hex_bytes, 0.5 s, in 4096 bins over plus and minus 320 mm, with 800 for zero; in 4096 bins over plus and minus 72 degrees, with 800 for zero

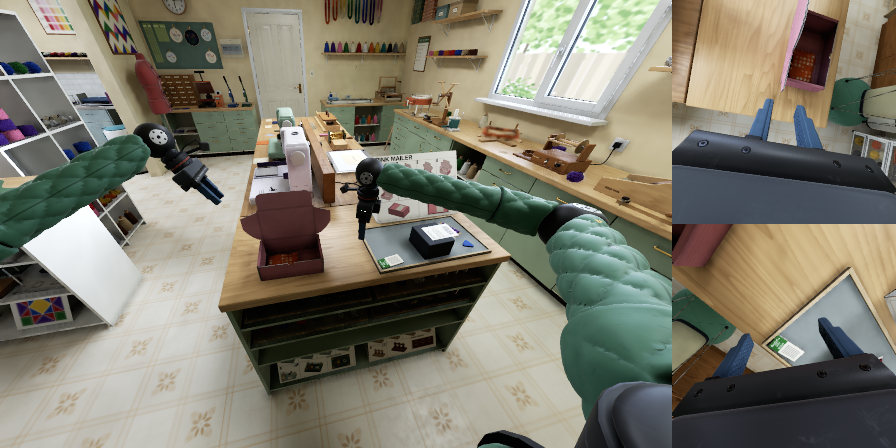R 103 487 633, 0 100 0, 29 0 96, 91. L -374 358 620, 50 87 7, 19 -3 -98, 30. Base. Head -14 36. Camera 620, 0 60 80, 100 0 0

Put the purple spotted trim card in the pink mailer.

515A478338057F69823228077FF803800800800B9E800800800800800
